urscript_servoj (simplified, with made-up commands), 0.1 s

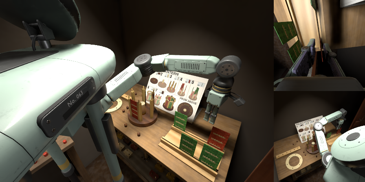R joints 36 111 87 81 69 96 10, 335 -551 206, 0 1 -100, 78 -63 -1, 22. Torso joints 612. Base. Camera -148 -327 631, 83 21 -52, 20 -98 -7
servoj([0.6243, 1.9368, 1.5167, 1.4184, 1.2092, 1.6827, 0.1799])
rq_move(208)
set_torso([0.612])
set_base([0.000, 0.000, 0.0000])

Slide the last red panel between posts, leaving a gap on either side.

servoj([0.7486, 1.9213, 1.5727, 1.2918, 1.2311, 1.6635, 0.0740])
set_base([0.000, 0.000, -0.0001])
